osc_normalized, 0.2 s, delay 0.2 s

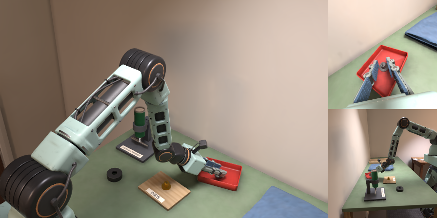R 683 -82 838, 72 -40 -57, -48 -88 0, 29. Base. Camera -191 -488 1668, 68 52 -52, 63 -78 3

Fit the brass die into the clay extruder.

[0.000, 0.000, 0.035, 0.000, 0.000, 0.000, 0.51, 0.000, 0.000, 0.000]
